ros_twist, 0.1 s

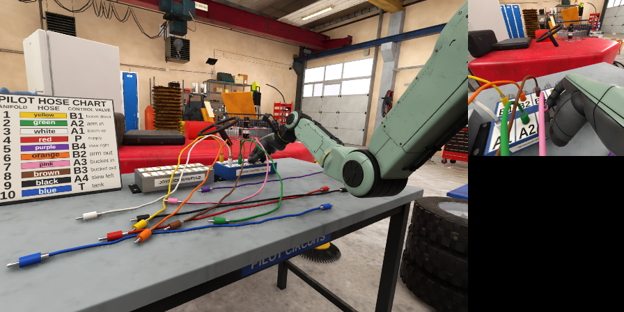R 763 -256 908, 44 44 -79, 70 -72 -1, 3, tips 23 40 129, 24 69 131, 8 55 75, -14 52 67. Camera 133 435 1100, 71 -68 -18, -69 -73 4

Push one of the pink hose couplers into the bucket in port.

twist: {linear: {x: 0.000, y: 0.000, z: 0.000}, angular: {x: 0.00, y: 0.00, z: 0.00}}
gripper: {position: 0.000}
thumb: {thumb_x: -0.005, thumb_y: -0.043, thumb_z: 0.029}
index: {index_x: -0.014, index_y: 0.047, index_z: 0.041}
middle: {middle_x: 0.000, middle_y: 0.000, middle_z: 0.000}
ring: {ring_x: 0.000, ring_y: 0.000, ring_z: 0.000}
